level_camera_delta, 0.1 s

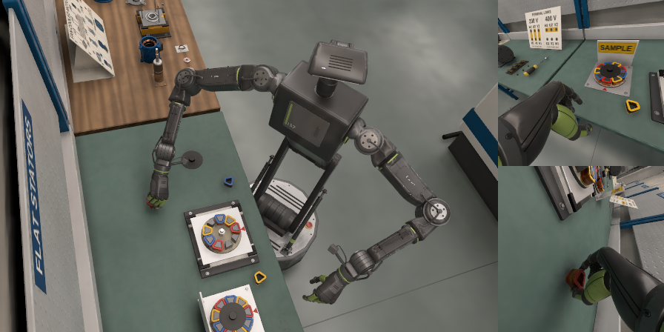R -200 1520 762, -50 85 -19, 38 1 -93, 19, tips 16 23 124, 16 71 125, 6 43 69, -9 41 61, -21 40 55. L 388 1408 402, -37 90 21, 49 0 87, 29, tips 15 -16 125, 15 -77 125, 6 -43 74, -10 -40 66, -21 -39 60. Base. Camera 1551, 11 84 53, 99 -12 0

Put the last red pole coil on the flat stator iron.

R516463494500496500485t501513497i501487497m500500497r499500497l500500498 L500500500500500500499t500500500i500500500m500500500r500500500l500500500 B500500500
